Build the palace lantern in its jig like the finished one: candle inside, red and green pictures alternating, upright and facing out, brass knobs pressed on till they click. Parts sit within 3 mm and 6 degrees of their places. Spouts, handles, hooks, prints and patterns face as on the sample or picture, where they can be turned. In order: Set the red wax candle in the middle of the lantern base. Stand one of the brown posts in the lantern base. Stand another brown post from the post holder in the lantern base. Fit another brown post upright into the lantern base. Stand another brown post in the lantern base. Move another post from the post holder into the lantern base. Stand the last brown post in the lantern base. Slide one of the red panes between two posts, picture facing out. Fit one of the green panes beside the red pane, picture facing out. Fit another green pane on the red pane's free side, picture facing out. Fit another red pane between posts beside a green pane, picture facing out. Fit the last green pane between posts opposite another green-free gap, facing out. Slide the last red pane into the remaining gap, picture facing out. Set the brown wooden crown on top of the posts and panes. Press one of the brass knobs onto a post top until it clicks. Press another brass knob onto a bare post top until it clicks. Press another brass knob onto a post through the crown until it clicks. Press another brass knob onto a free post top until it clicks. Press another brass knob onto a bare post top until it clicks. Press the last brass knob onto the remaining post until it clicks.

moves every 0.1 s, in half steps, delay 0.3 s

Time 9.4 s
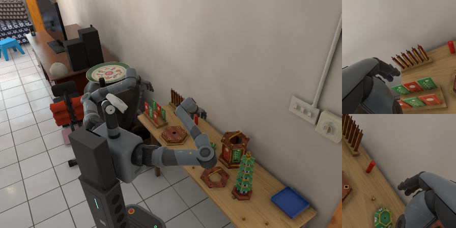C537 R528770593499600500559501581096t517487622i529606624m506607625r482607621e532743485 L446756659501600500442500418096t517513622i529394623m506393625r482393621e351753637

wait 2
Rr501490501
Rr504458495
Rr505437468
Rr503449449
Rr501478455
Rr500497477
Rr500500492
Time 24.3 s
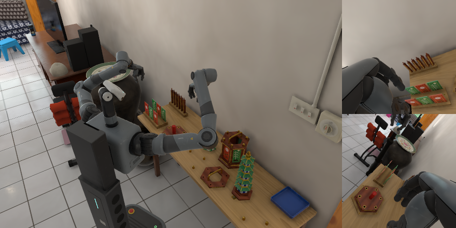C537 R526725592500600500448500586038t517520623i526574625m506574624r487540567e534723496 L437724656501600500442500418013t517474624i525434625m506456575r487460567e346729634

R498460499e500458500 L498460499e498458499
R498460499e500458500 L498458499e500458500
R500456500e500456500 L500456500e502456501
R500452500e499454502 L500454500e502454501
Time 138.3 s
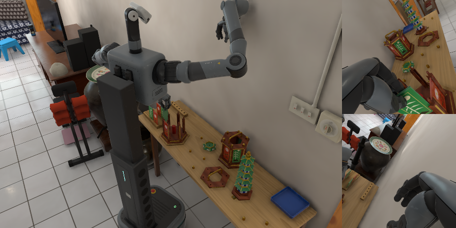C537 R568649626500600500456500590038t517520623i526574625m506574624r487540567e567644529 L479777643509599495411511545000t516462623i524447625m506446624r486457557e377692669

L498548499
L500536500
L502524501
L500516500
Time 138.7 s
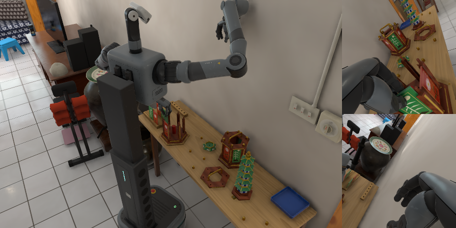C537 R568649626500600500456500590038t517520623i526574625m506574624r487540567e567644529 L479793643509599495411511545000t516462623i524447625m506446624r486457557e381699667

hold
hold
Lt502488496i499508497m500504498
Lt501496499i500503499m500501499
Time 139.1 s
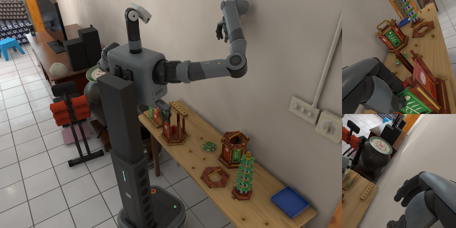C537 R568649626500600500456500590038t517520623i526574625m506574624r487540567e567644529 L479799643510599495411511545000t516462623i524447625m506446624r486457557e383701666

L497500501t500501500i500499500m500499500
L497498501t500501500i500499500m500499500
L500482500t500502500i500498500m500498500
L499460502t500502500i500498500m500498500
L493436510500492500500t500505500i501493500m500495500r500501501
L482426525499482502500t500507500i501490500m500492500r500501505
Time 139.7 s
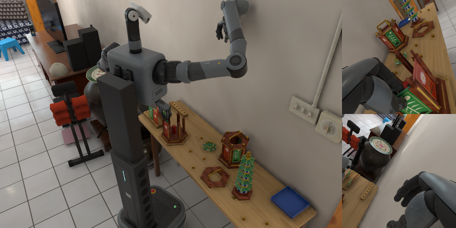C537 R568649626500600500456500590038t517520623i526574625m506574624r487540567e567644529 L479799643509599495411511545002t516463624i524445625m506444624r486457557e383701666

L461442553498464504500t501506500r500503506
L445466578500446504500i500496499r500502507
L434484593499434506500r500501505
L430496598501430507500
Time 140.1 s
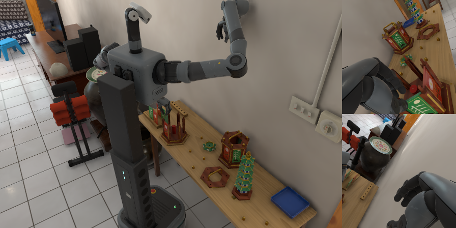C537 R568649626500600500456500590038t517520623i526574625m506574624r487540567e567644529 L478789644509599495410511542010t516467624i525441625m506440624r487458557e376696666

L431508599502432505500r500500502
L435518591503436503500
L442532579503444503500
L453546566503454503500
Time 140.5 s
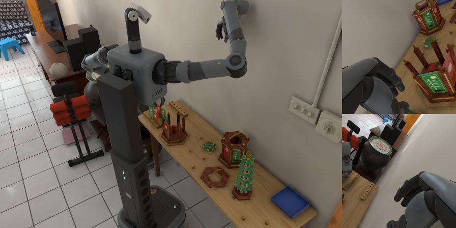C537 R568649626500600500456500590038t517520623i526574625m506574624r487540567e567644529 L464782664507600498400507496020t517471624i525435624m506435624r487460566e359693652

L468558547503466503500
L479564528502480501500
L490564513502490501500
L498558504
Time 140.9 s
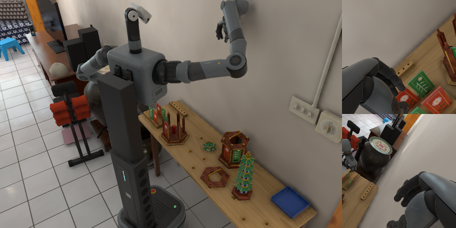C537 R568649626500600500456500590038t517520623i526574625m506574624r487540567e567644529 L452788681505600501410505456020t517471624i525435624m506435624r487460567e355701637

L500546500
L498532499
L500514500
L501504498
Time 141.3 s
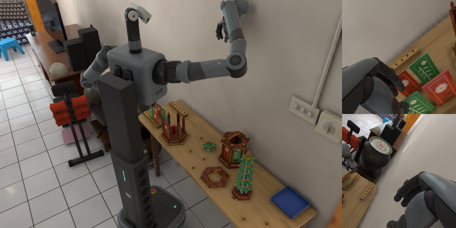C537 R568649626500600500456500590038t517520623i526574625m506574624r487540567e567644529 L449801685504600502415504448020t517471624i525435624m506435624r487460567e361710631

hold
hold
hold
hold
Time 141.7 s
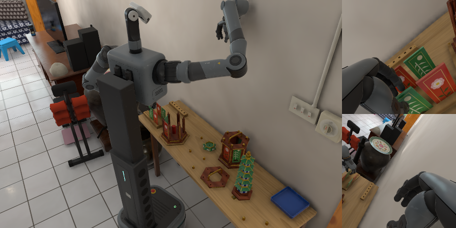C537 R568649626500600500456500590038t517520623i526574625m506574624r487540567e567644529 L449805685504600502415504448020t517471624i525435624m506435624r487460567e363712630

Lt500495500i500503500m500505500
hold
Lt500495500i500504500m500505500
Lt500495500i500504500m500505500
Lt500496500i500504500m500505500
Lt500495500i500504500m500505500
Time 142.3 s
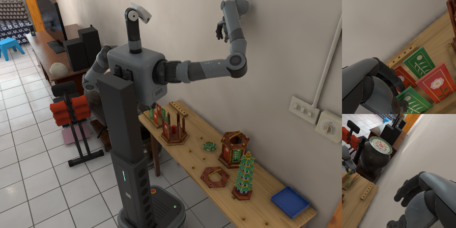C537 R568649626500600500456500590038t517520623i526574625m506574624r487540567e567644529 L449805685504600502415504448013t517467624i525437624m506439624r487460567e363712630

Lt500495500i500504500m500505500
Lt500499500i500504500m500501500
Lt500501499i500504500
Li500504500m500500499
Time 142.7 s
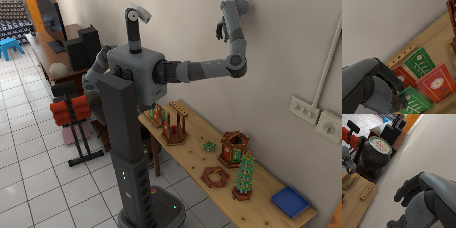C537 R568649626500600500456500590038t517520623i526574625m506574624r487540567e567644529 L449805685504600502415504448003t517463624i524442624m506445625r487460567e363712630

Lt500494499i500501500m500503499
Lt501487497i500502499m500505498r500499498
Lt502482495i500505498m500507497r500500497
Lt502483494i499507497m500509496r500500497
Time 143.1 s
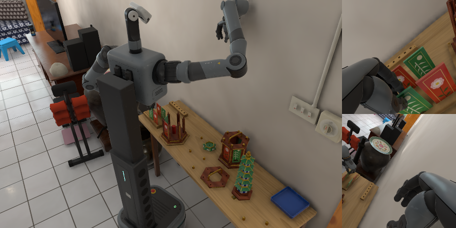C537 R568649626500600500456500590038t517520623i526574625m506574624r487540567e567644529 L449805685504600502415504448002t517464624i524446625m506445625r487460567e363712630

Lr500500497
Lr500500497
Li499508497r500500497
Lr500500497
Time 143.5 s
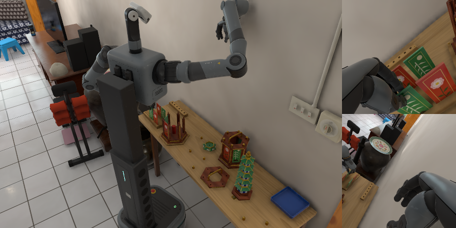C537 R568649626500600500456500590038t517520623i526574625m506574624r487540567e567644529 L449805685504600502415504448000t517461624i524445625m506445625r487460564e363712630

hold
L500490500r500499497
L499472502
L499448502
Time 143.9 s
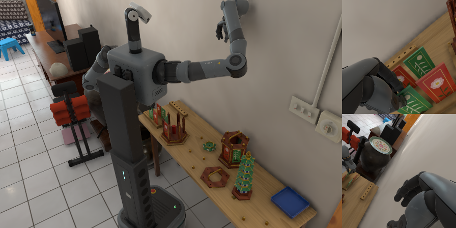C537 R568649626500600500456500590038t517520623i526574625m506574624r487540567e567644529 L449805685504600503415504448000t517461624i524445625m506446625r487460560e363712630

L500424500m500509495r500499499
L501410498
L500406500
L503404499500498500500
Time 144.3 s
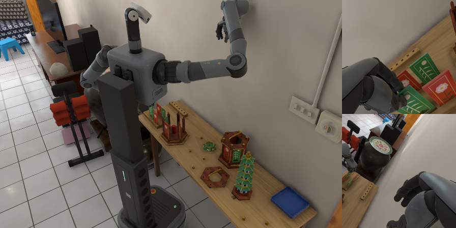C537 R568649626500600500456500590038t517520623i526574625m506574624r487540567e567644529 L449797685504600503415504448000t517461624i524445625m506446625r487459557e360709630

L509404495500496500500
L522404490500492500500
L539408482500486500500
L561428471500478500500
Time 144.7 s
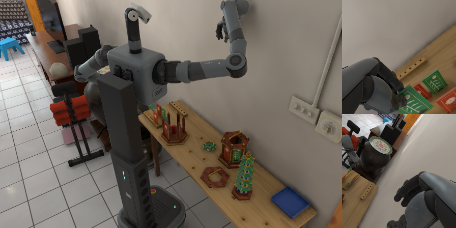C537 R568649626500600500456500590038t517520623i526574625m506574624r487540567e567644529 L449776685504600503415505447000t517461624i524445625m506446624r487458557e352699633

L588458461502466501500
L601484447502460501500e596612473
L600494433502458501500
L591498420502458501500
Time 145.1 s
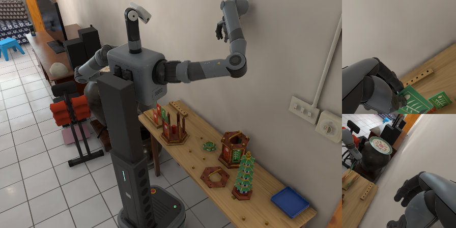C537 R568649626500600500456500590038t517520623i526574625m506574624r487540567e567644529 L459759680503600504423505436000t517461624i524445625m506446624r487458557e353701632

L580500409503458499500
L569500401503458499500e600552440
L557498394503458499500e594536437
L544498388503458499500e581522442
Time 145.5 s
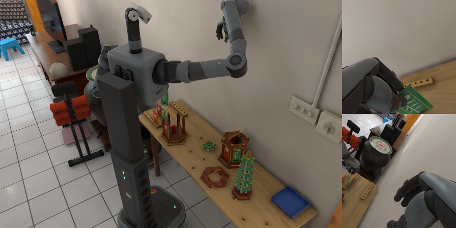C537 R568649626500600500456500590038t517520623i526574625m506574624r487540567e567644529 L480758665502600505447505415000t517461624i524445625m506446624r487458557e375723624

L530500384503458499500e568512441
L518502387503460499500e556504435
L508506394503462499500
L500510417503470499500
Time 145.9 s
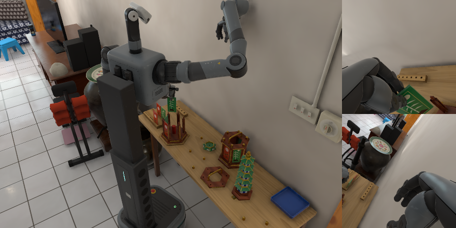C537 R568649626500600500456500590038t517520623i526574625m506574624r487540567e567644529 L491758644501600508473508404000t517461624i524445625m506446624r487458557e395731610

L499516449500482500500
L499516478498492499500
hold
hold
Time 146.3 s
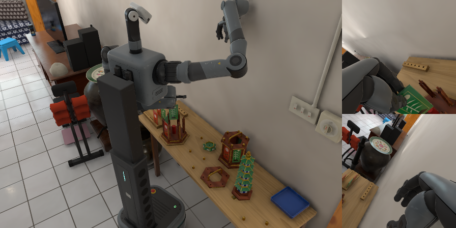C537 R568649626500600500456500590038t517520623i526574625m506574624r487540567e567644529 L493760621499599511502511401000t517461624i524445625m506446624r487458557e405731597

L499500502
hold
hold
L496504498498510499500
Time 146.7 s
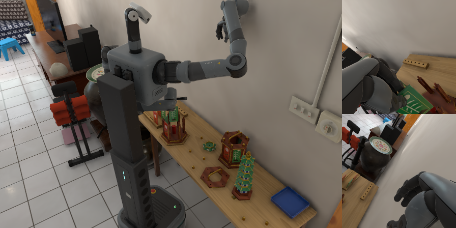C537 R568649626500600500456500590038t517520623i526574625m506574624r487540567e567644529 L493761619499599510504510401000t517461624i524445625m506446624r487458557e406731595

L496506498496520500500
L496504500
L497502501498506499500
L500500500
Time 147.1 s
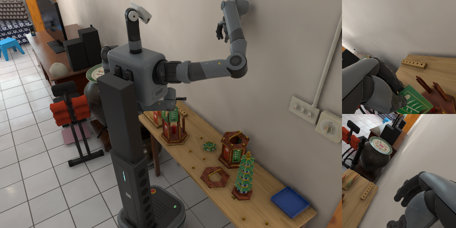C537 R568649626500600500456500590038t517520623i526574625m506574624r487540567e567644529 L493762619500600509499509400000t517461624i524445625m506446624r487458557e404731595

hold
hold
hold
hold
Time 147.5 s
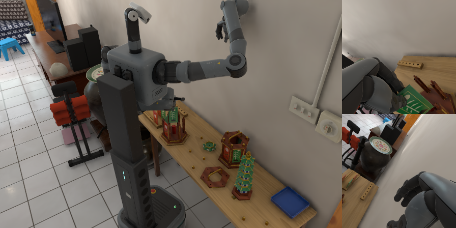C537 R568649626500600500456500590038t517520623i526574625m506574624r487540567e567644529 L492762619501600508494508400000t517461624i524445625m506446624r487458557e402731597

hold
hold
L500506500500498500500
L500512500
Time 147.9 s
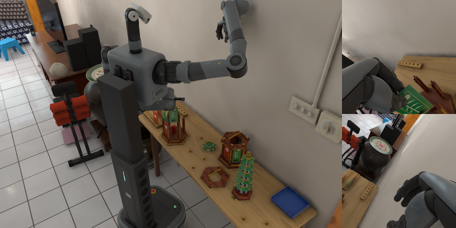C537 R568649626500600500456500590038t517520623i526574625m506574624r487540567e567644529 L493762619500600508494508400000t517461624i524445625m506446624r487458557e402731597

L500520500
L498524499501498498500
L497524501
L499520502
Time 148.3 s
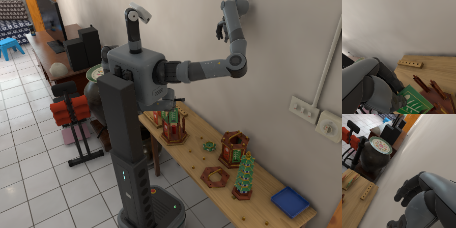C537 R568649626500600500456500590038t517520623i526574625m506574624r487540567e567644529 L493764619500600508495508400000t517461624i524445625m506446624r487458557e402731597

L500516500
L500510500
hold
L500502500t502485495i499509496r500499500
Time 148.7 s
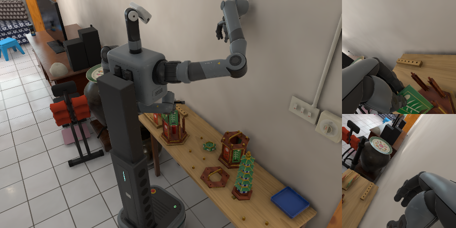C537 R568649626500600500456500590038t517520623i526574625m506574624r487540567e567644529 L492769619501600508496508400000t517461624i524445625m506446624r487458557e401731597

hold
hold
L500512500
L500528500
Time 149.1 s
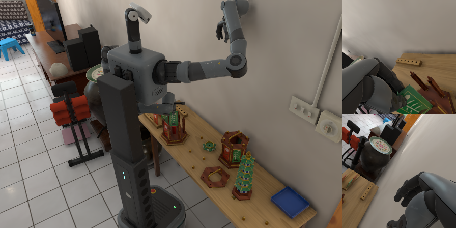C537 R568649626500600500456500590038t517520623i526574625m506574624r487540567e567644529 L492770619501600508496508400000t517461624i524445624m506446624r486457557e401731597

L500546500
L500558500e501502512
L500566500e504502515
L500566500
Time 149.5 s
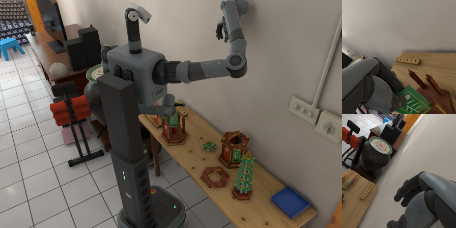C537 R568649626500600500456500590038t517520623i526574625m506574624r487540567e567644529 L492773619501600508496508400000t517461624i524445624m506446624r486457557e401731597

L500564500
L500558500
L500548500
L500536500
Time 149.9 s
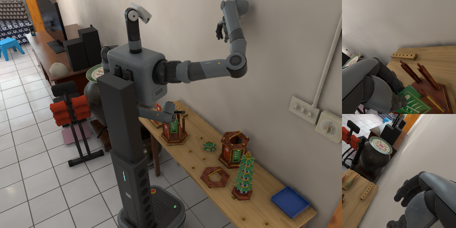C537 R568649626500600500456500590038t517520623i526574625m506574624r487540567e567644529 L492789619501600508496508400000t517461624i524445624m506446624r486457557e402731599

L500524500
L500516500
hold
hold
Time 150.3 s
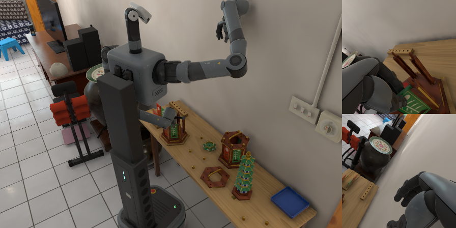C537 R568649626500600500456500590038t517520623i526574625m506574624r487540567e567644529 L493798619501600508496508400000t517461624i524445624m506446624r486457557e404731600

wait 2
Lt501492497i500504498m500504498
L500500500t500499500i500500501m500501500
Lt500501500i500499500m500499500
L500498500t500502500i500499500m500498500
L499482502i500498499m500498499
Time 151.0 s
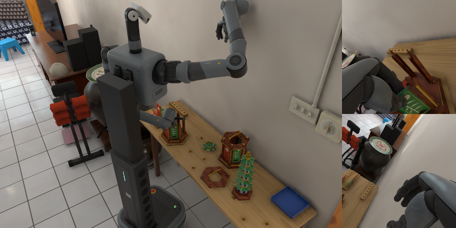C537 R568649626500600500456500590038t517520623i526574625m506574624r487540567e567644529 L493799619501600508496508400000t517462624i524444625m506446624r486457557e404731600

L498460504t500502500i500497500m500497500
L493438516499506502500t500508500i501492500m500492500r500501504
L485430533499514502500t500508499m500492500r500501505e462500522
L473446565499524502500m500494500r500501505e442498551
L464468594499534502500t500502500r500501505
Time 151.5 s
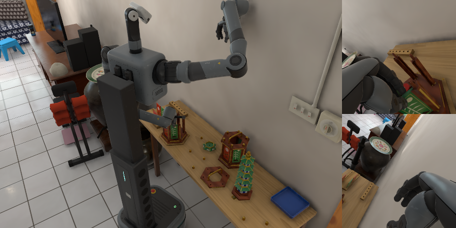C537 R568649626500600500456500590038t517520623i526574625m506574624r487540567e567644529 L493795620501600508496508400005t517464624i524442624m506443624r486457557e403731600

L458484613499540502500r500501504
L455492616497544501500r500501504
L454496617497544501500e421454598
L456498616500544500500e428442601
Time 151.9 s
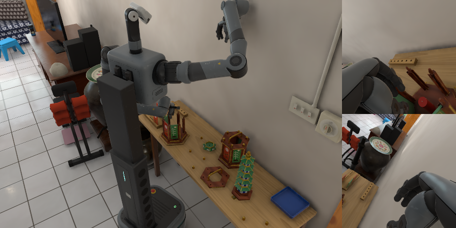C537 R568649626500600500456500590038t517520623i526574625m506574624r487540567e567644529 L488784632501600507479507402020t517472623i525435624m506435624r487459563e392730609

L457502615500544500500e437434597
L457506610500542500500e449430589
L459512605498538499500e461430581
L461520596498534499500e477436571
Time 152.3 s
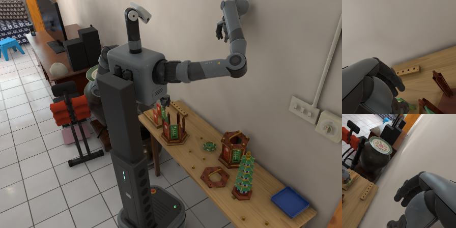C537 R568649626500600500456500590038t517520623i526574625m506574624r487540567e567644529 L478782658502600505448506415020t517471624i525435625m506435624r487460567e375721630

L466528586500532500500
L471536575500528500500
L477546556500520500500
L485554539500514500500
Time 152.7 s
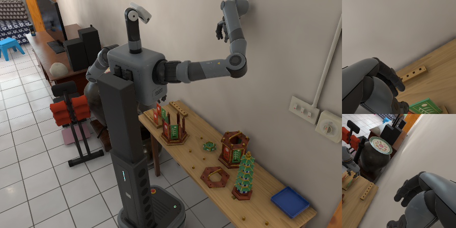C537 R568649626500600500456500590038t517520623i526574625m506574624r487540567e567644529 L470784678503600504428505431020t517471624i525435625m506435624r487460567e366706647

L494558519
L498558505500502500500
L499546497
L499532497
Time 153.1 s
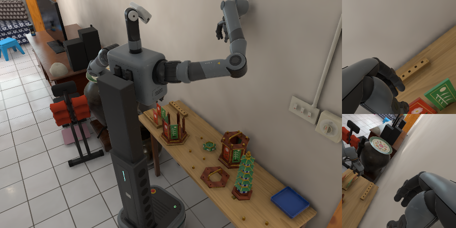C537 R568649626500600500456500590038t517520623i526574625m506574624r487540567e567644529 L465794694504600503416505447020t517471624i525435625m506435624r487460567e369703655

L499516497500500500500
hold
hold
hold
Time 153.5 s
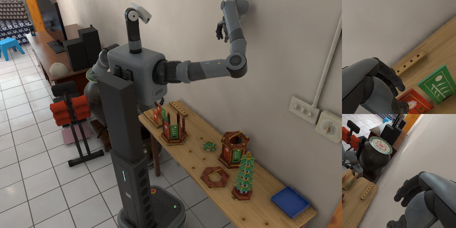C537 R568649626500600500456500590038t517520623i526574625m506574624r487540567e567644529 L464805694504600503415505447020t517471624i525435625m506435624r487460567e373709652

hold
L501498503
hold
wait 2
Lt500494500i500504500m500504500
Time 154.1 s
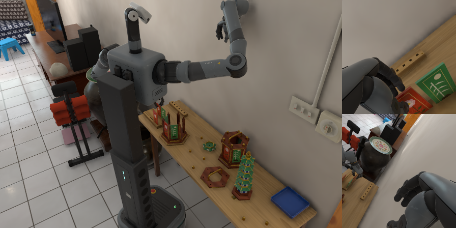C537 R568649626500600500456500590038t517520623i526574625m506574624r487540567e567644529 L464805694504600503415505448020t517471624i525435625m506435624r487460567e373709652

hold
Lt500494500i500505500m500504500
Lt500495500i500505500m500505500
Lt500495500i500505500
Lt500495500i500505500m500505500
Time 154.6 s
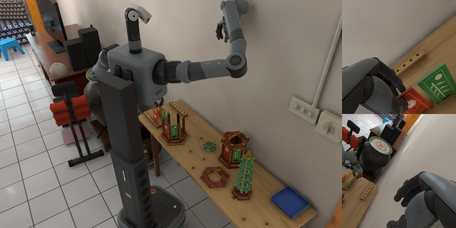C537 R568649626500600500456500590038t517520623i526574625m506574624r487540567e567644529 L464805694504600503415505448013t517467624i525438625m506438624r487460567e373709652

Lt500495500i500505500m500505500
Lt500499500i500501500m500505500
Lt501493498i500503499m500502499r500500499
Lt502487495i500505498m500503497r500500497
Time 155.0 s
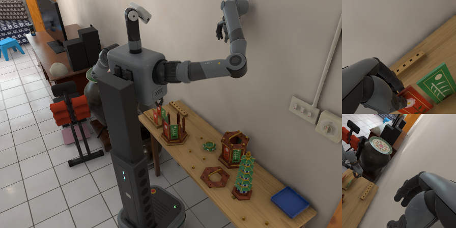C537 R568649626500600500456500590038t517520623i526574625m506574624r487540567e567644529 L464805694504600503415505448002t516462624i524444625m506444625r487460567e373709652

Lt502482493i499508497m500505496
Lm500507496r500500497
Li499509497m500508497r500500497
Lr500500497
Lr500500497
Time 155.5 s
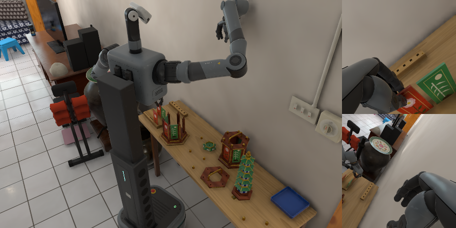C537 R568649626500600500456500590038t517520623i526574625m506574624r487540567e567644529 L464805694504600503415504448000t517460624i524444625m506444624r487459565e373709652

hold
Lr500499497
L500490500
L500472500
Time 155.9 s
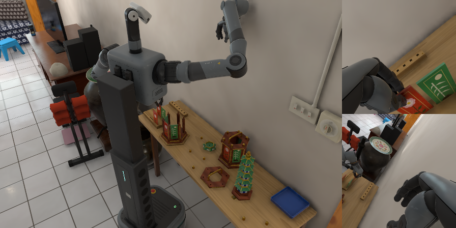C537 R568649626500600500456500590038t517520623i526574625m506574624r487540567e567644529 L464805694504600503415504448000t516460624i524445625m506445625r487459560e373709652

L500448500r500499498
L498424499
L500410500
L500406500
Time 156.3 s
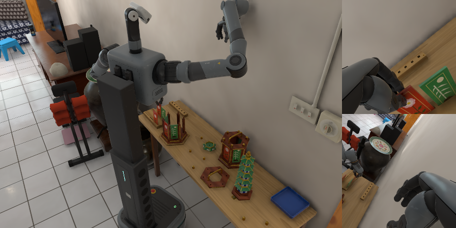C537 R568649626500600500456500590038t517520623i526574625m506574624r487540567e567644529 L464801695504600503415505448000t516460624i524445625m506445625r487458558e372707653

L502404501500502500500e479424537
L507402499500506500500
L520404496497518501500
L534406493497534501500
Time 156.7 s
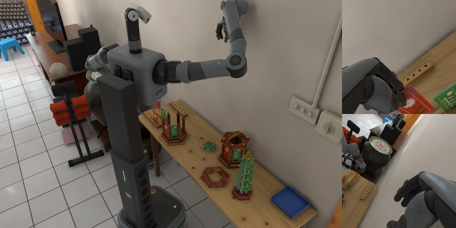C537 R568649626500600500456500590038t517520623i526574625m506574624r487540567e567644529 L464784694504600503415505448000t516460624i524445625m506445625r486458556e366695658

L548428491499548502500
L560460488499558502500
L565484483497564501500
L560494479497564501500
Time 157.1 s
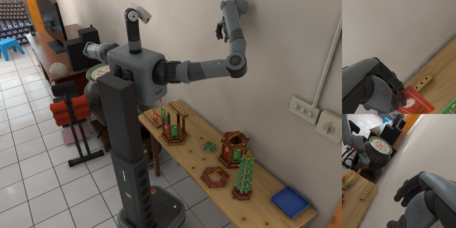C537 R568649626500600500456500590038t517520623i526574625m506574624r487540567e567644529 L470761693504600502407504464000t516460624i524445625m506445625r486458556e365676667

L555496474497564501500
L551498464497566501500
L548496451498568499500
L544496441496570498500
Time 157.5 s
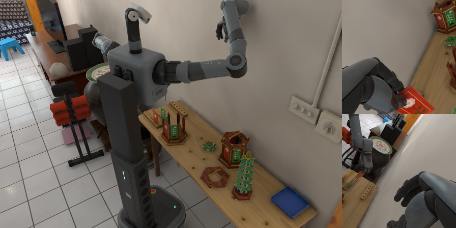C537 R568649626500600500456500590038t517520623i526574625m506574624r487540567e567644529 L481758689503600500400503504000t516460624i524445625m506445625r486458556e379666679

L535496437495572498500
L524498436496570498500
L516498435497570497500
L505498434497570497500
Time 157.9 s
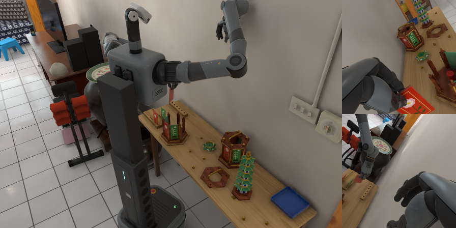C537 R568649626500600500456500590038t517520623i526574625m506574624r487540567e567644529 L491758680502600497414503552000t516460624i524445625m506445625r486458556e394667685

L495500432497568497500
L490502430495568496500e547518499
L488506435495562496500e545514498
L490514454497546497500
